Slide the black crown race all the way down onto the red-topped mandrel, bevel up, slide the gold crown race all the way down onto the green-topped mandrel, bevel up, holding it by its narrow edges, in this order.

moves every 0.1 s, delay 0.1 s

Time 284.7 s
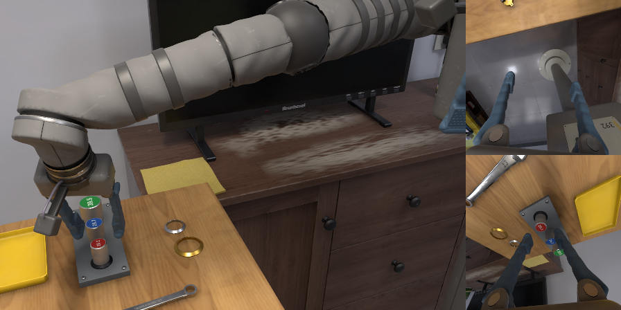C531 R447625401503595532400502503049e521546411 L567567359500600500500500600124e603513284

R523498502491522497500
R523499502491521497500
R524500501490521497500
R524500502490521497500
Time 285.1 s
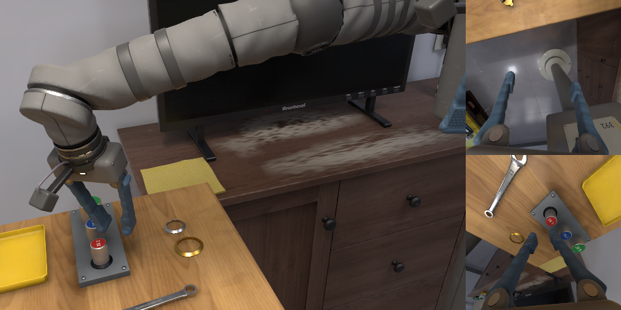C531 R455624402513597518404507529027e525538407 L567567359500600500500500600124e603513284

R524500502490521497500
R524500502491522496500e508479496
R523500501491521496500e507480498
R524500501491521496500e507481498
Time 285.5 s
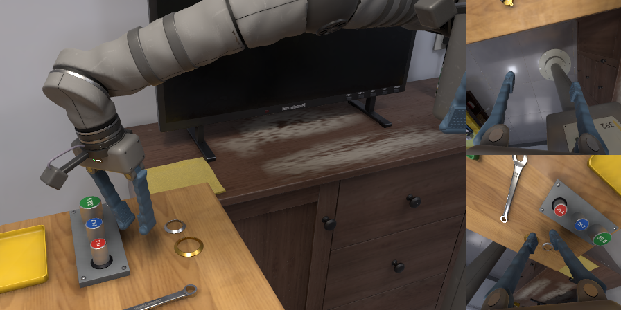C531 R463625403520598502415516551027e528530405 L567567359500600500500500600124e603513284

R524500501491521497500e508482497
R524501501491522497500e508482498
R523503502491522497500e506481501
R522504502490521497500e503480505
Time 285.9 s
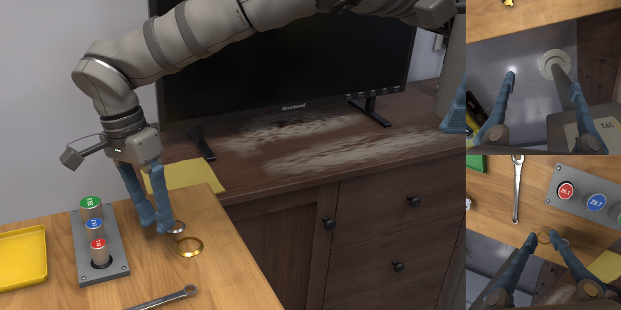C531 R473625403521596484435526571027e532524404 L567567359500600500500500600124e603513284

R522506502490521496500e501482506
R521508501490521496500e501487505
R519512501491521496500e500493503
R516514501491520497500e498497503
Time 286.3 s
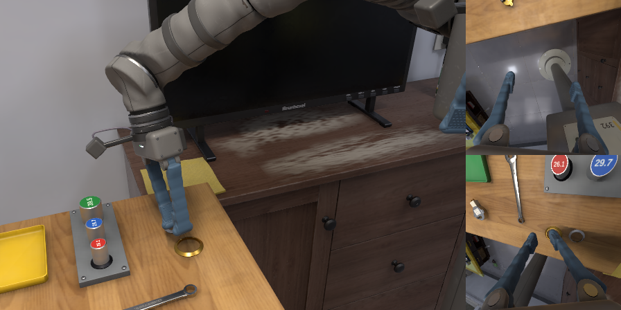C531 R479628404519593469453537580027e532519405 L567567359500600500500500600124e603513284

R513518501493517498500e496503503
R508520501495512498500
R505515500497507499500
R502508500
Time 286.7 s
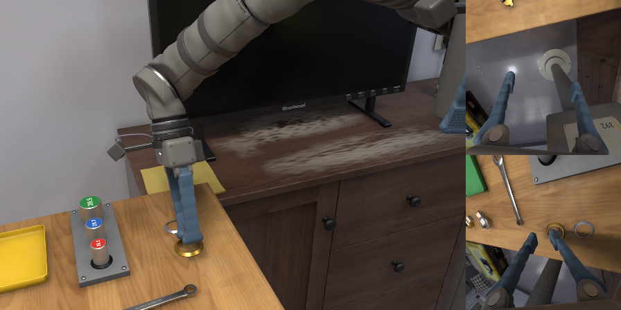C531 R483634404515590459468544584027e531520406 L567567359500600500500500600124e603513284

hold
hold
hold
R500506500
R500511500
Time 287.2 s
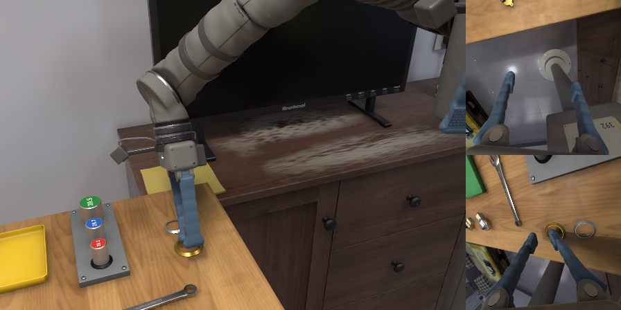C531 R483635404515590459468544584027e530521406 L567567359500600500500500600124e603513284

R500511502
R500506505
R504502510
R508501515
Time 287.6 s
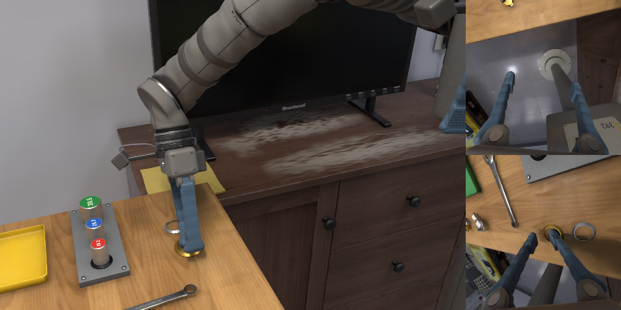C531 R483638405515590459468544584027e529523407 L567567359500600500500500600124e603513284

R513500523
R514499529
R512500536e490491516
R507500539e486493521
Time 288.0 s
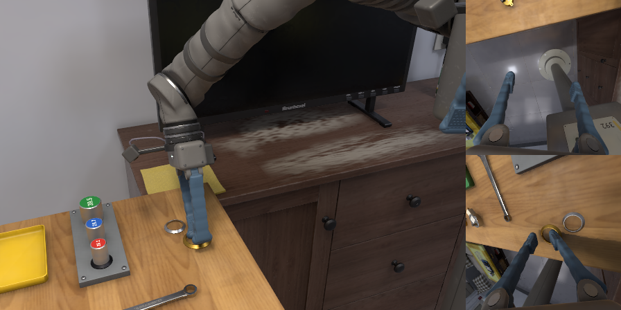C531 R487638413515590459468544584027e527520410 L567567359500600500500500600124e603513284

R503501541e483495524
R501500539e484497523
R509500531e490496517
R517500522e496494509
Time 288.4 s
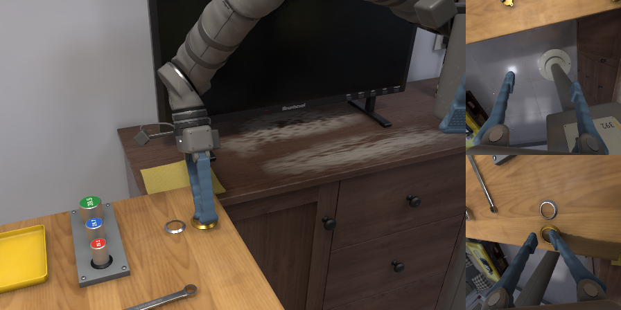C531 R488638427515590459468544584027e522518417 L567567359500600500500500600124e603513284

R521500513
R519500508
R512500505
R506500502
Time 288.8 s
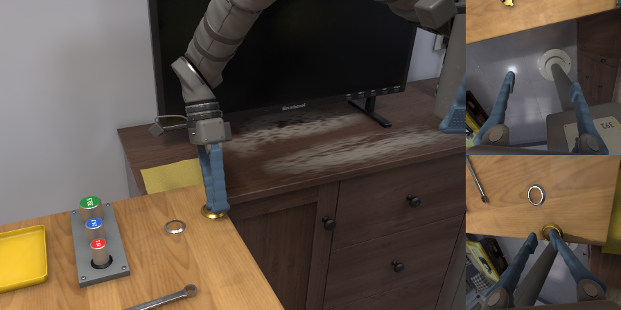C531 R495638432515590459468544584027e522516418 L567567359500600500500500600124e603513284

hold
hold
R502500500
R504501501
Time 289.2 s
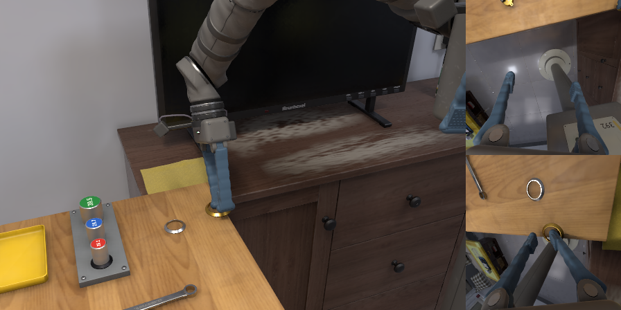C531 R496638432515590459468544584027e523516418 L567567359500600500500500600124e603513284

R505500502
R504499502
R503495501502499499500
R502491501504499498532
